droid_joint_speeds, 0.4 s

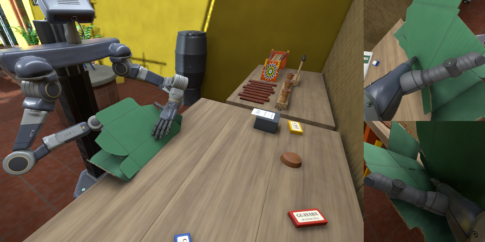R joints 70 36 -129 124 -13 -56 50, 374 -11 733, 31 18 -94, 81 46 35, 96, tips 122 1 31, 29 144 97, 6 154 101, -16 145 97, -39 124 84. L joints 39 65 -66 89 85 -93 -47, 464 124 822, 1 15 -99, 2 99 15, 96, tips 122 -1 31, 27 -147 92, 4 -153 102, -18 -145 98, -38 -123 85. Torso joints 438. Base. Camera 924 -470 1334, -45 71 -53, 84 54 1

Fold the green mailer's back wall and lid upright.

[0.00, 0.00, 0.00, 0.00, 0.00, 0.00, 0.00, 0.00, 0.000, 0.000, 0.000, -0.015, 0.001, -0.002, -0.014, -0.001, -0.001, -0.016, -0.005, 0.004, 0.000, 0.000, 0.003, 0.00, 0.00, 0.00, 0.00, 0.00, 0.00, 0.00, 0.00, 0.000, 0.000, 0.000, 0.000, 0.000, 0.000, 0.000, 0.000, 0.000, 0.000, 0.000, 0.000, 0.000, 0.000, 0.000, 0.000, 0.000, 0.000, 0.000]
